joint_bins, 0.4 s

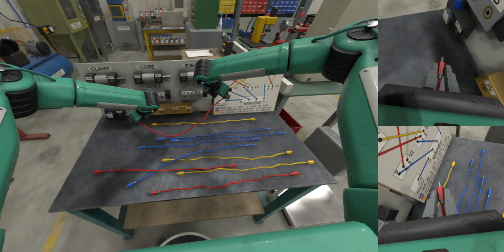R joints 115 24 -121 92 -105 96 -55, 689 -243 1009, 32 -63 -71, -89 -46 1, 15. L joints 104 20 -126 86 -111 87 -50, 710 236 884, 34 61 -71, 88 -48 1, 15. Torso joints 569. Base. Head -6 44. Camera 138 -8 1364, 71 -7 -70, -10 -100 0

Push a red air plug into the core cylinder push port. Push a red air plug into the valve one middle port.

135 103 141 121 127 115 99 0 143 149 122 154 106 99 97 0 128 128 128 128 128 128
